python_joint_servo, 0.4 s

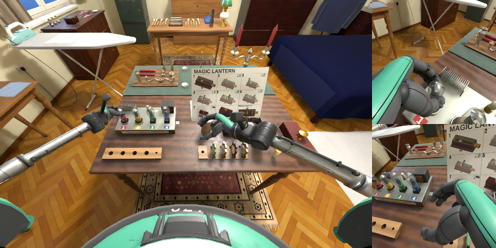R joints 15 59 -43 126 37 -32 78, 402 -66 206, 1 74 -67, 100 -2 -1, 52, tips 15 13 124, 24 80 125, 6 80 125, -10 40 66, -21 39 60. L joints 25 56 -46 91 5 -41 126, 580 348 125, 57 -37 -73, -56 -83 -2, 23, tips 17 -27 124, 24 -64 125, 8 -66 125, -10 -43 57, -22 -41 52. Torso joints 369. Base. Head 0 50. Camera 86 -1 641, 63 0 -78, 0 -100 0
right.servo_j([0.257, 1.030, -0.748, 2.200, 0.641, -0.566, 1.362])
right.gripper.move(0.052)
right.move_thumb(0.015, 0.013, 0.124)
right.move_index(0.024, 0.080, 0.125)
right.move_middle(0.006, 0.080, 0.125)
right.move_ring(-0.010, 0.040, 0.066)
right.move_little(-0.021, 0.039, 0.060)
left.servo_j([0.437, 0.975, -0.800, 1.582, 0.081, -0.710, 2.208])
left.gripper.move(0.023)
left.move_thumb(0.017, -0.027, 0.124)
left.move_index(0.024, -0.064, 0.125)
left.move_middle(0.008, -0.066, 0.125)
left.move_ring(-0.010, -0.043, 0.057)
left.move_little(-0.022, -0.041, 0.052)
torso.move(0.369)
base.move(0.000, 0.000, 0.000)
head.move(-0.001, 0.872)

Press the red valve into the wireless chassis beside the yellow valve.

right.servo_j([0.267, 1.022, -0.752, 2.193, 0.646, -0.572, 1.357])
right.move_little(-0.021, 0.040, 0.059)
left.servo_j([0.430, 0.943, -0.804, 1.534, 0.054, -0.686, 2.212])
left.gripper.move(0.008)
left.move_thumb(0.017, -0.060, 0.110)
left.move_index(0.021, -0.047, 0.119)
left.move_middle(0.006, -0.048, 0.117)
left.move_ring(-0.010, -0.042, 0.056)
